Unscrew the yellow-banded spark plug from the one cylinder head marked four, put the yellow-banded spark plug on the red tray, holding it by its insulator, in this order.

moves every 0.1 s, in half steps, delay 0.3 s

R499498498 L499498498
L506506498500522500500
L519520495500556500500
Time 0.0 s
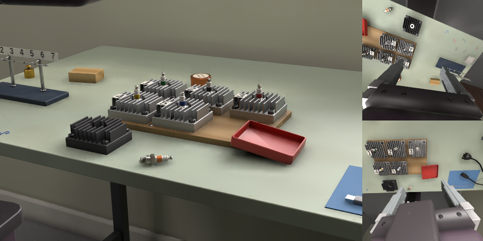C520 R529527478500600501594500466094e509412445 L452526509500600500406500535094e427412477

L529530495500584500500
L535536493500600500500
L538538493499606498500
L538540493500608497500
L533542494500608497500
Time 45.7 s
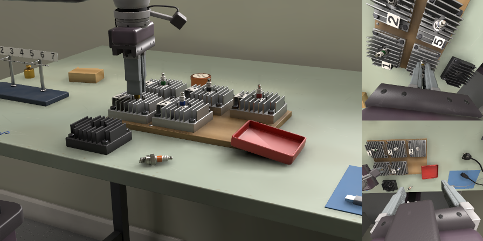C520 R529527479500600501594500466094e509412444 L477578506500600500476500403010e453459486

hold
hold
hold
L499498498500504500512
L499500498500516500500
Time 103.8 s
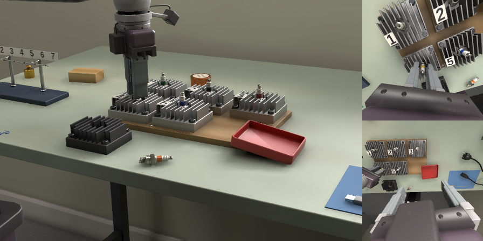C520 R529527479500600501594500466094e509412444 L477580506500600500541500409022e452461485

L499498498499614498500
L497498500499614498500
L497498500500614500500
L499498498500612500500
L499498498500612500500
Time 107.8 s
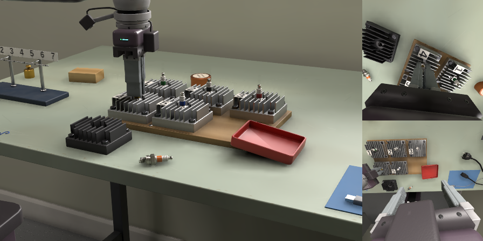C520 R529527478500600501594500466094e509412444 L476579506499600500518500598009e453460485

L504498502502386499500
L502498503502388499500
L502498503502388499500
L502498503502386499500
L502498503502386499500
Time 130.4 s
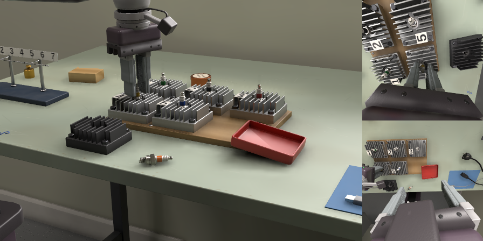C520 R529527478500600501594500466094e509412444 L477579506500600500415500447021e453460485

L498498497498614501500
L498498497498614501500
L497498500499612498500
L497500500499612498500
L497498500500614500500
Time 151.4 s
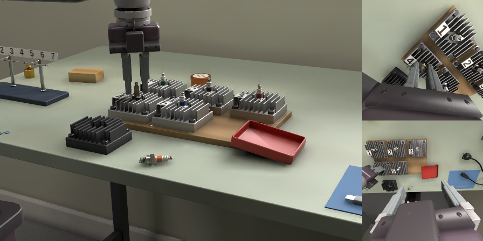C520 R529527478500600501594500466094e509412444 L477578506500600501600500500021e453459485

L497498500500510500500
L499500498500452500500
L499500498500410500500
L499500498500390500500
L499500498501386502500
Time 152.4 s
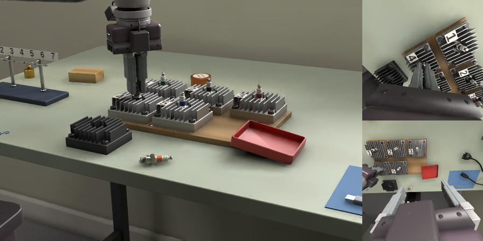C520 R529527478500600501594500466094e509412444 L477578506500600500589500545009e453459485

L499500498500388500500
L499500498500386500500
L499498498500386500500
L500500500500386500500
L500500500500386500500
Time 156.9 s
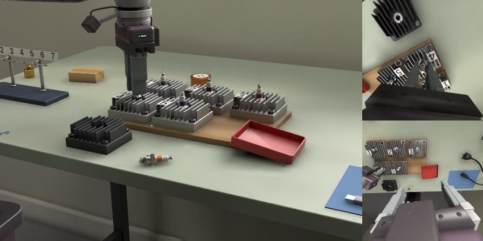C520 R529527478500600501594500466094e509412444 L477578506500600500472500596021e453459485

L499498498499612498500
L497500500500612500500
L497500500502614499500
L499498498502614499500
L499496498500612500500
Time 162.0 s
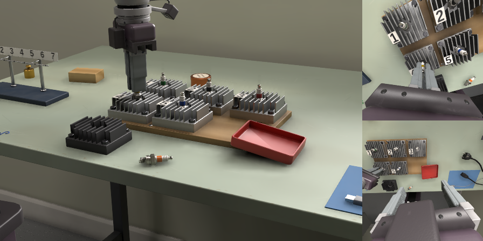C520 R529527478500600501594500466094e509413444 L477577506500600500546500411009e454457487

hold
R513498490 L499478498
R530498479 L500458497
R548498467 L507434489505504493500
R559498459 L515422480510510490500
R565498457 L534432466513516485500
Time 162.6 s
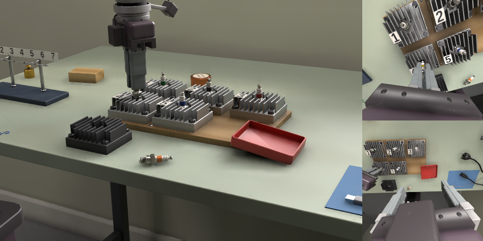C520 R531527477500600501594500466094e509413443 L477575506501600500546500411009e455455487

R564498458 L554458452515522480500
R551498465 L560482447516526478500
R537498476 L562494446516526475500
R519498488 L562500446516524472500
L562502443516520472500
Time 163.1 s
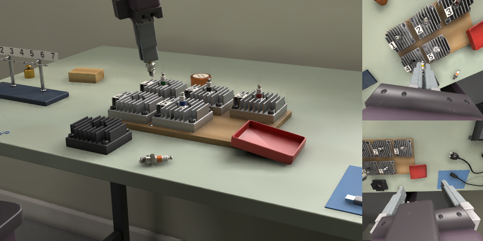C520 R547527467500600501594501466094e518413438 L486560498514598510534505406009e455440478

L562502443518518471500
L562502443519516470500
L566504441520512467500
L568506441518506465500
L570508443516504465500
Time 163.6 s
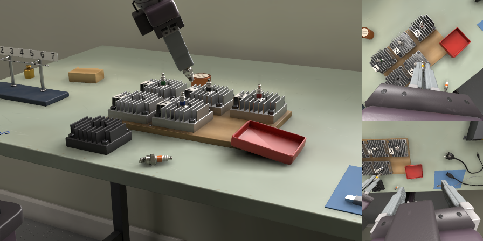C520 R551527465500600501594500466094e521414437 L502560484540590520518514403009e461442466

L570514443512502463500
L570532443508502461500
L563550448506500462500
Re501500502 L543566461503500468500e565608472
L523572477500500474500
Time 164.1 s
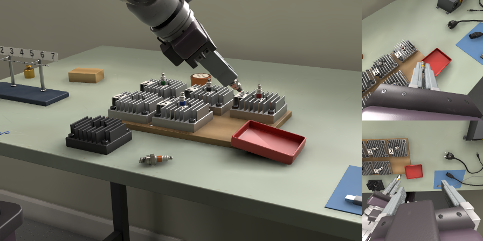C520 R551527465500600501594500466094e521414437 L521563469565570529519521404009e468453452

L503572485500502480500
L494562489500500484500
L491532495
hold
L496502498
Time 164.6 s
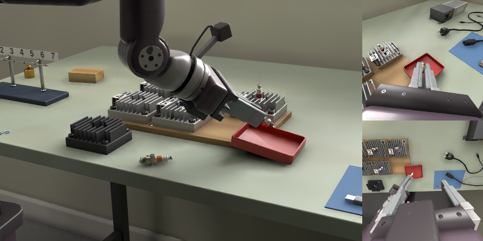C520 R551527465500600501594500466094e520414437 L530580462578555529523518404009e477477445

hold
hold
L497498500
R494496499
R493496498
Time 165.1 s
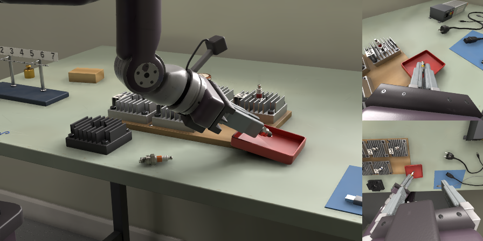C520 R551527465500600501594500466094e521414437 L530582462579553530524517405009e476483444

hold
hold
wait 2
L497500500
R497500500 L497502500
R497502500 L497502500
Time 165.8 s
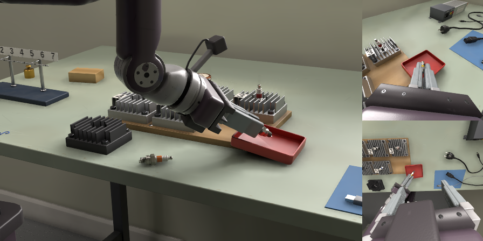C520 R550527465500600501594500466094e520413437 L530582462579553530524517405009e476483444

R498504497 L499504498
R498506497e500510497 L499506498e500508500
R497508500e500512497 L499506498
R497506500e499512498 L497506500
R497506500e502510499 L497506500
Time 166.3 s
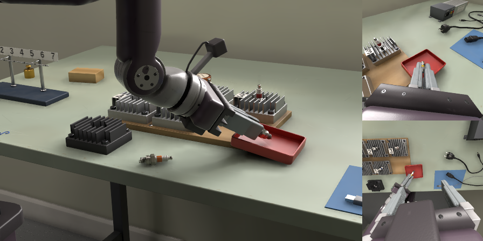C520 R550528465500600501594500466094e521414437 L530583462579553530524517405009e476484444

R496508498e502510499 L497508500
R497496500e502500499 L497498500e500500500
hold
hold
hold
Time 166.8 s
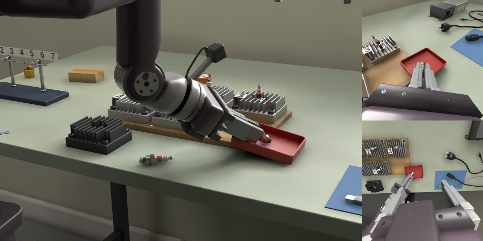C520 R550531465500600501594500466094e520417437 L530585462580552530524517405009e476486444

hold
L499498498500500500519
hold
hold
L496498498
L496496498
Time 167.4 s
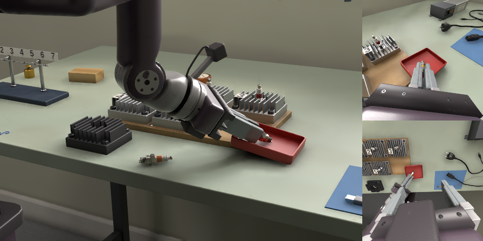C520 R550530465500600501594500466094e520416437 L530585462579553530524517405010e476486444

L494486499
L492472499503502500500
L487452503506502501500
L482438509506504501540
L477428516506504501540
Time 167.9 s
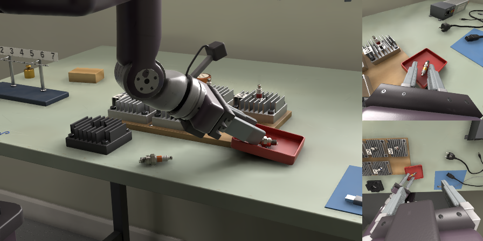C520 R550530465500600501594500466094e520416437 L530584462579553530524517405028e476485444

L473424524507504502540
L474428525507504502528
L477438523
L481452518504502502500
R498498497 L487466513
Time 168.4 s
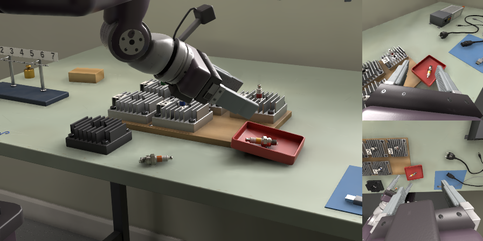C520 R550530465500600501594500466094e520416437 L525568465580553530521522405069e477469448

L492480506
L497490502502500499500
hold
hold
hold
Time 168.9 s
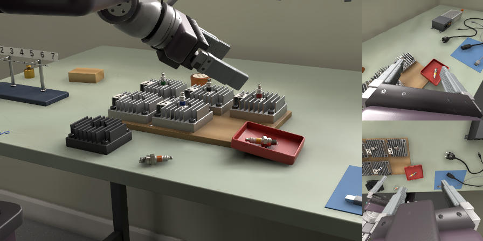C520 R550530465500600501594500466094e520416437 L521557469579553529518525405094e475458452

hold
hold
hold
hold
hold
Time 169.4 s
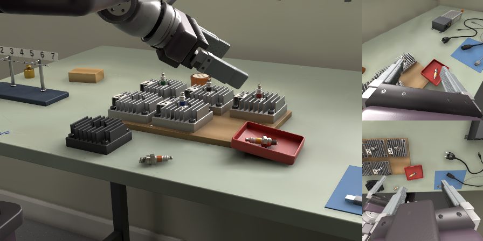C520 R550530465500600501594500466094e520416437 L521557469579553530518526405094e475458452

hold
hold
hold
hold
hold
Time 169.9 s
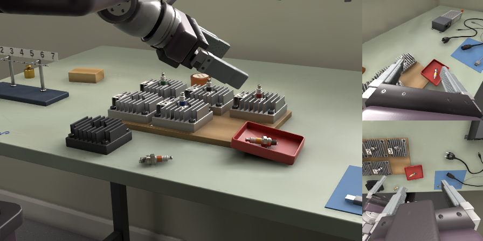C520 R550530465500600501594500466094e520416437 L521557469579553530518526405094e475458452

done
